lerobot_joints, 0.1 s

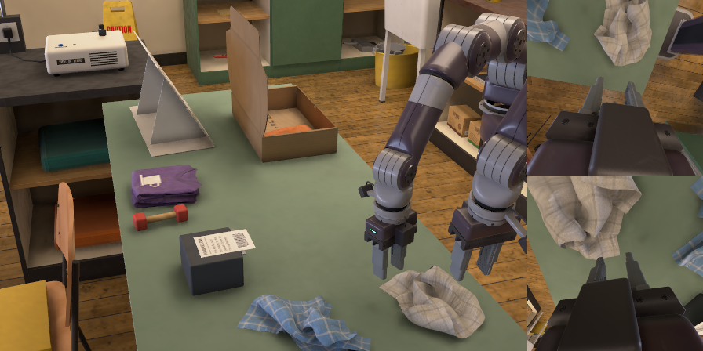R joints -33 56 18 62 0 47 -79, 474 85 59, -5 -3 -100, 93 37 -5, 38. L joints 18 18 29 97 14 41 -117, 417 269 173, -1 -17 -99, -100 -4 2, 41. Torso joints 753. Base. Camera 971 1034 815, -22 -86 -47, -97 25 -1
{"right_j1.pos": -33.4, "right_j2.pos": 56.0, "right_j3.pos": 18.0, "right_j4.pos": 62.4, "right_j5.pos": 0.4, "right_j6.pos": 46.6, "right_j7.pos": -78.7, "right_grip.pos": 40, "left_j1.pos": 18.1, "left_j2.pos": 17.6, "left_j3.pos": 28.8, "left_j4.pos": 97.2, "left_j5.pos": 14.2, "left_j6.pos": 40.8, "left_j7.pos": -116.8, "left_grip.pos": 44, "t1.pos": 753.0, "forward.pos": 0.0, "left.pos": 0.0, "turn_left.pos": 0.0}

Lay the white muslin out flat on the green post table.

{"right_j1.pos": -33.4, "right_j2.pos": 58.3, "right_j3.pos": 18.1, "right_j4.pos": 60.9, "right_j5.pos": 0.2, "right_j6.pos": 45.9, "right_j7.pos": -80.0, "right_grip.pos": 40, "left_j1.pos": 19.6, "left_j2.pos": 19.0, "left_j3.pos": 28.7, "left_j4.pos": 95.8, "left_j5.pos": 15.7, "left_j6.pos": 42.1, "left_j7.pos": -121.3, "left_grip.pos": 44, "t1.pos": 753.1, "forward.pos": -0.1, "left.pos": 0.3, "turn_left.pos": 0.0}
